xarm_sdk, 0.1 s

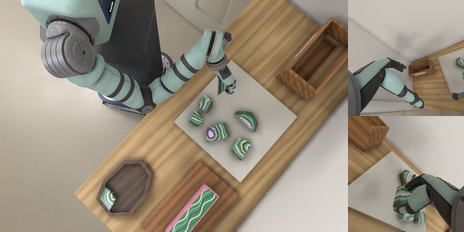R 470 -134 104, 0 0 -100, 75 -66 0, 44, tips 13 11 105, 17 67 105, 3 68 105. L 478 17 499, 0 0 -100, -100 0 0, 81, tips 13 10 103, 18 -89 104, 3 -90 105. Base. Camera 356 -422 1041, -4 14 -99, 98 21 -1
right.set_servo_cartesian([470.1, -134.1, 103.8, 179.9, -0.2, 48.5])
right.set_gripper_position(461)
right.move_thumb(13.0, 11.0, 104.6)
right.move_index(17.3, 66.8, 105.4)
right.move_middle(2.8, 67.7, 105.3)
left.set_servo_cartesian([478.3, 17.1, 498.6, 179.7, -0.1, -89.9])
left.set_gripper_position(850)
left.move_thumb(12.7, 10.3, 103.3)
left.move_index(17.8, -89.1, 104.3)
left.move_middle(3.5, -89.6, 105.2)
base.move(0.0, 0.0, 0.0)

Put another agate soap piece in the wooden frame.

right.set_servo_cartesian([441.4, -186.4, 105.3, 180.0, -0.2, 56.5])
right.set_gripper_position(303)
right.move_thumb(13.7, 25.2, 102.7)
right.move_index(17.5, 58.7, 104.5)
right.move_middle(3.1, 62.2, 104.5)
left.set_servo_cartesian([477.8, 16.0, 498.9, 179.7, 0.1, -89.9])
base.move(0.0, 0.1, 0.0)
